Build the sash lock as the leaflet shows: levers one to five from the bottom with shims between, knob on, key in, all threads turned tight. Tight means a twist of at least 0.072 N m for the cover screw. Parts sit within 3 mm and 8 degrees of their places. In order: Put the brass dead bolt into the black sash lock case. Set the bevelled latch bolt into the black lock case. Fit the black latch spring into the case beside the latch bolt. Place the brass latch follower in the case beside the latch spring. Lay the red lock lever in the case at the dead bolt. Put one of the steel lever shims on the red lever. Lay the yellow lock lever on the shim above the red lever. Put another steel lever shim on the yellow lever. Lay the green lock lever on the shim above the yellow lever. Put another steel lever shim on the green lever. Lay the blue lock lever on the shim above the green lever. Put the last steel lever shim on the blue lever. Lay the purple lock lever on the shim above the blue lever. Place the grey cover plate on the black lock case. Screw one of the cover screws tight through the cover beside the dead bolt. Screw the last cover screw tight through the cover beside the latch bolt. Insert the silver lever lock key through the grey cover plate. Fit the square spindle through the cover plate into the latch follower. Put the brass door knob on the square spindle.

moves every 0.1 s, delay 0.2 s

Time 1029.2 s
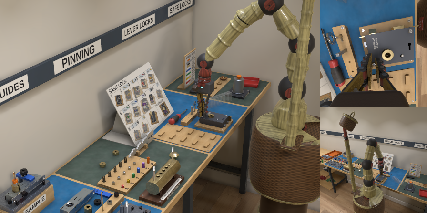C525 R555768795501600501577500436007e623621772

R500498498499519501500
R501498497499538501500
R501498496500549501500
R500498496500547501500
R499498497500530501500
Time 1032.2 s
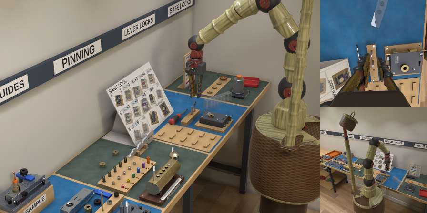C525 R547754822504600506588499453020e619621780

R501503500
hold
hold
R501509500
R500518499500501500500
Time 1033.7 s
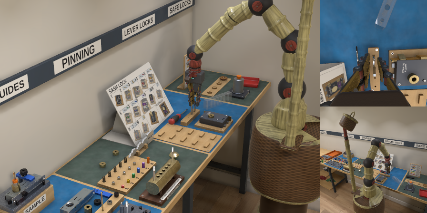C525 R546765821504600506588500452020e614625782

hold
hold
hold
hold
hold
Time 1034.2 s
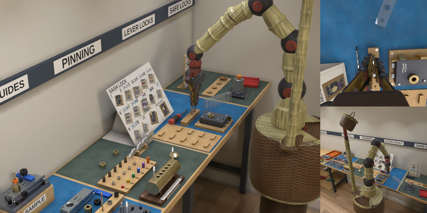C525 R547764821504600506588500452004e614625782

hold
hold
R501491500
R501485500
R501482500
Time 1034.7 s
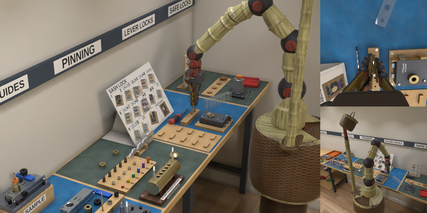C525 R546764821504600506588500452003e614624782

R502482500
R503478500
R506473497
R517473486499500501500
R531476473498499501500
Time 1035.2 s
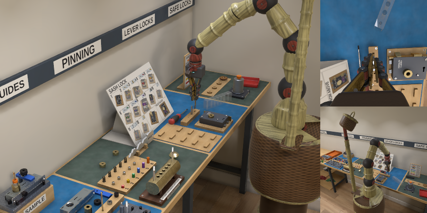C525 R548752820503600506588500452003e620621779

R543482463497499501500
R547486459497499501500
R548490457497500500500
R546492459496500500500
R541496465
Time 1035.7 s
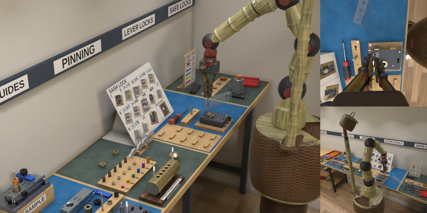C525 R569745801501600503588501453003e644614766

R533500472497499500500
R521506482
R511512490
R505517496
R503517499
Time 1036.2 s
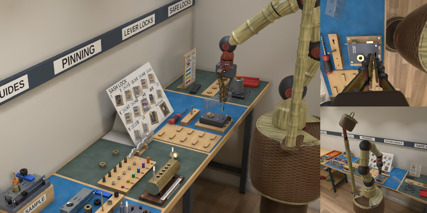C525 R581748790501600500589500454003e658614761

R503510500
hold
hold
hold
R500502499500501500500
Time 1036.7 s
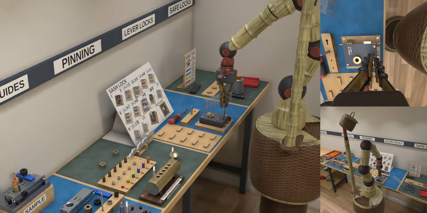C525 R581752790500600500589500454003e655614761

R500506497500502500500
R501506498
R502504499
R502504500
R501505500
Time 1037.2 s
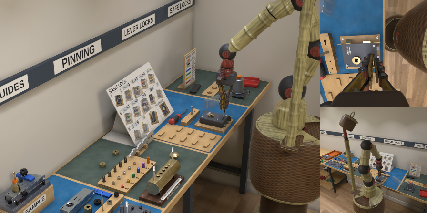C525 R581754789501600500588500452003e654615762

R501503501
hold
hold
R501502500
R502500500
R502500500500500501500
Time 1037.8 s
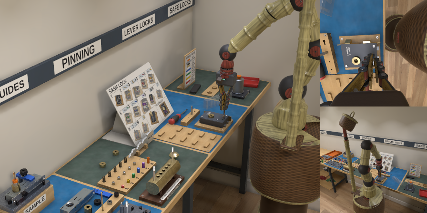C525 R581755789501600500588499452003e652615762

hold
R503500500
R503500499
hold
R503500499
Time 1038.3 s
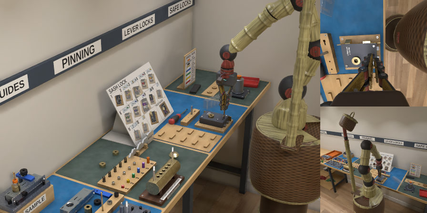C525 R581755789500600500588500452003e654615762

hold
hold
hold
R502500500
R501500501
R500500501
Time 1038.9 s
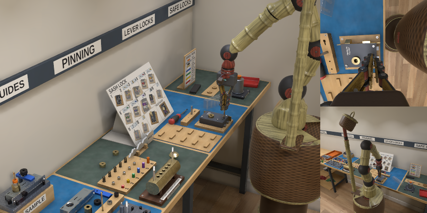C525 R581755789499600500588501452003e654615762

R500500501
R499500501
hold
R500499501
hold
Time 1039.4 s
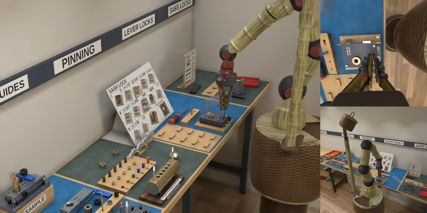C525 R580755789500600500588500452003e652615762

hold
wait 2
R501500501
R502501500
hold
hold
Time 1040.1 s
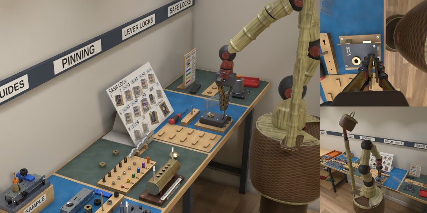C525 R580756789500600500588500452003e652615763

hold
R502503500
R502508500
R502511501
R501509501
R502506500
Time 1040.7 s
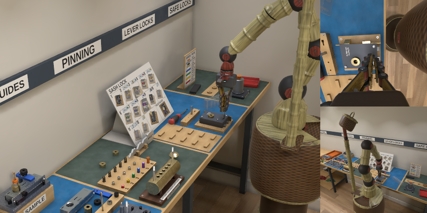C525 R581758789500600500588500452003e650615763

R502504500501500500500
hold
hold
R502500501500500500512
hold
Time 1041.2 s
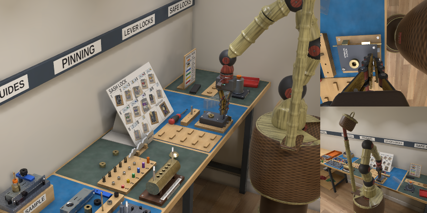C525 R581761789500600501588500452003e648616764

hold
hold
hold
hold
R501497500
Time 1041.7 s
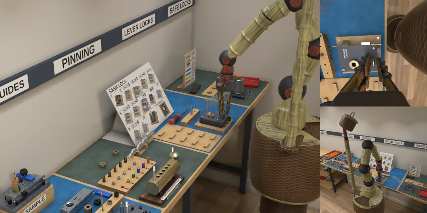C525 R581762789500600501588500452018e648616764

R501489500
R501481500
R501478500
R502481500
R501489500
